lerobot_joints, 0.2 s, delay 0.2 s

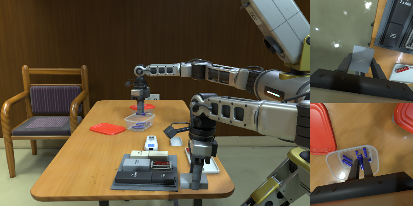R joints 99 57 -104 49 -82 89 23, 507 -525 71, -1 0 -100, -53 -85 0, 13. L joints 100 46 -100 116 90 -82 60, 409 160 64, 10 -2 -99, -17 -99 0, 53. Torso joints 228. Base. Camera 593 825 438, -11 -97 -23, -99 12 0
{"right_j1.pos": 99.3, "right_j2.pos": 57.0, "right_j3.pos": -104.4, "right_j4.pos": 48.8, "right_j5.pos": -81.7, "right_j6.pos": 88.7, "right_j7.pos": 23.2, "right_grip.pos": 12, "left_j1.pos": 100.0, "left_j2.pos": 46.5, "left_j3.pos": -99.9, "left_j4.pos": 116.4, "left_j5.pos": 90.0, "left_j6.pos": -81.6, "left_j7.pos": 60.0, "left_grip.pos": 48, "t1.pos": 227.5, "forward.pos": 0.0, "left.pos": 0.0, "turn_left.pos": 0.0}

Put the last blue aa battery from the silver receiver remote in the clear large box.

{"right_j1.pos": 94.1, "right_j2.pos": 56.7, "right_j3.pos": -104.2, "right_j4.pos": 47.9, "right_j5.pos": -80.9, "right_j6.pos": 83.8, "right_j7.pos": 22.5, "right_grip.pos": 8, "left_j1.pos": 100.0, "left_j2.pos": 46.5, "left_j3.pos": -99.9, "left_j4.pos": 116.4, "left_j5.pos": 90.0, "left_j6.pos": -81.6, "left_j7.pos": 60.0, "left_grip.pos": 39, "t1.pos": 227.6, "forward.pos": 0.0, "left.pos": 0.0, "turn_left.pos": 0.0}
